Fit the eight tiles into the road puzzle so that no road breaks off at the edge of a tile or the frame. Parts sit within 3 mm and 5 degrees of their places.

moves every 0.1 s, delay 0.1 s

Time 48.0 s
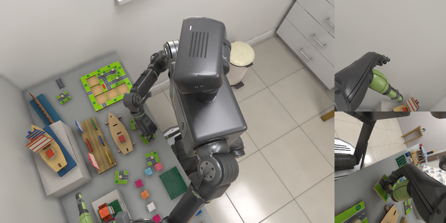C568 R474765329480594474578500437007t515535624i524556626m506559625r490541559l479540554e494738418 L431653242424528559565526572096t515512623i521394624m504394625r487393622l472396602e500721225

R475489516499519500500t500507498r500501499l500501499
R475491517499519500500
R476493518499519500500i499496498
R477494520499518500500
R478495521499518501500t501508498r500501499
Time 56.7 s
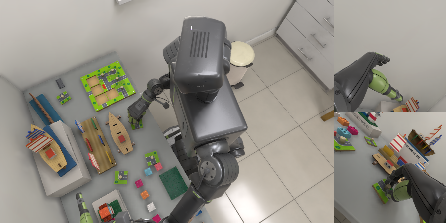C568 R459773348477595478432468434009t515533625i524558626m507557626r490541566l478539560e552731410 L431653242424528559565526572096t515512623i521394624m504394625r487393622l472396602e500721225

Rt501509497i498496498m499496497r500500497l501500497
hold
Rr500500497l501500497
Rt501506499r500500497l501501497
R501497500t501505499i500497499m500497499
R501492500499501500500r500500497l500501498
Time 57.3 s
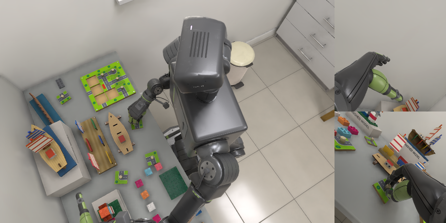C568 R459773348477595478432468434008t515534624i523558625m506557625r490540562l479539555e552731410 L431653242424528559565526572096t515512623i521394624m504394625r487393622l472396602e500721225

R497485502499500500500r500501498
R491477506499498500500t500506498r500501498l500501499e490502507
R482475513499496501500
R472479520499494501500
R465485525499493500500
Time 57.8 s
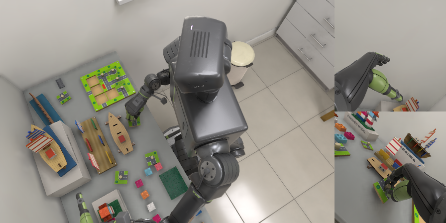C568 R455764351477594476434467432008t515534624i524557625m506556625r490541559l479541553e548731414 L432653242424528559565526572096t515512623i521394624m504394625r487393622l472396602e500721225

R462489528499493500500e452495536
R461493528499494500500e456492530
R461496527499494501500e459490525
R461499528499494501500e461490519
R462501528498494500500t500507498i499497499r500501499e463493512
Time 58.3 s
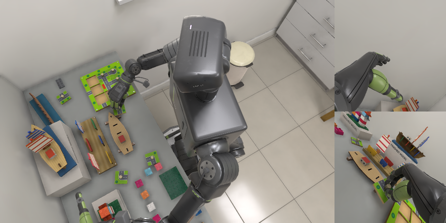C568 R435759365480594472444465425008t515534624i524557625m506556625r490541559l479541553e523728432 L431653243424528559565526571096t515512623i521394624m504394625r487393622l472396602e500721225

R462502527498494500500t500508498i499496499l500500499e464496506
R462505527499494501500m500497499r500501498e464499501
R466507524499494501500l500501498
R474508519499495500500r500501498
R482508514499496500500
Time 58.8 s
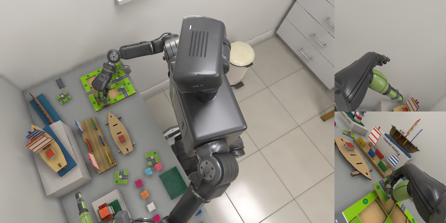C568 R415762380483593467453463420008t515534624i524557625m506557625r490542557l478541552e504726435 L431653243424528559565526572096t515512623i521394624m504394625r487393622l472396602e500721225

R490509508
R496507504500499501500
hold
hold
hold
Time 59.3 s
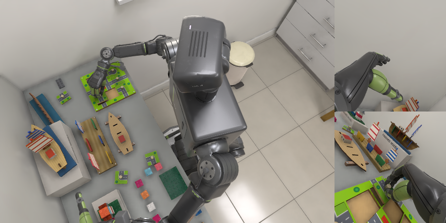C568 R409766384484592465457461419008t515534624i524557625m506557625r490543556l478542551e498728433 L431653243424528559565526571096t515512623i521394624m504394625r487393622l472396602e500721225

hold
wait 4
R500503499500499499500
R500508499499498499500
R500507500
R501504502
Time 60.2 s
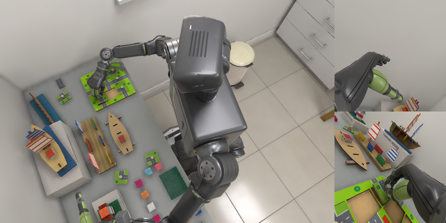C568 R409768384485592464457461418008t515534624i524557625m506557625r490543556l478542551e497728432 L431653243424528559565526571096t515512623i521394624m504394625r487393622l472396602e500721225

R502502504501500500500
R503502504503500499500
R501503501508500498500
R500505497512500497500
R500504496509500497500
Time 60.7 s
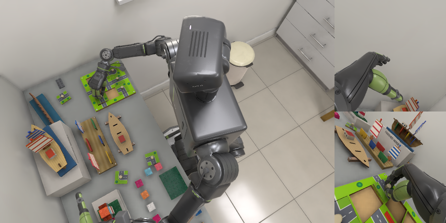C568 R409770385487594469457466416007t515536624i524558626m506557626r490543556l478542551e496727433 L431653243424528559565526572096t515512623i521394624m504394625r487393622l472396602e500721225

R500501497504500499500
hold
hold
R501500499
hold
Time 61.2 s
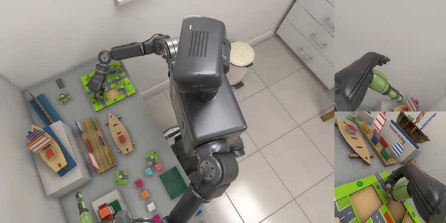C568 R409771384489597477456474414007t515535624i524558626m506557626r490543556l478542551e494726434 L431653243424528559565526571096t515512623i521394624m504394625r487393622l472396602e500721225

Rt500505499
Rt500502500i500499500m500499500
R501499499t500499500i500501500m500501500
Rt500497500i500504500m500504500
R501497500t500495500i500506500m500506500
R501490500t500489500i500511500m500513500r500498503l501498502
R501482498t500493500i500508500m500509500r500498506l501497504
R505478489500498501500r500499504l500499504
R508477478500495502500i500501500r500500502l500499503
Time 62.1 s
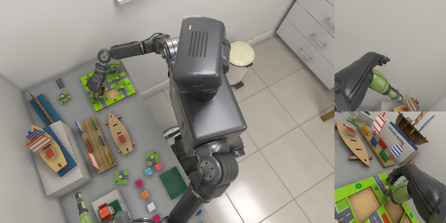C568 R409768384489597477457474414028t515525624i524568626m506569626r490541559l479540553e494725435 L431653243424528559565526571096t515512623i521394624m504394625r487393622l472396602e500721225

R512479465500493502500r500500502
R515482457500492503500m500499500l500500502
R517485453499491503500r500500502l500500502
R518486451499491503500r500500502
R518488451500491503500l500500502
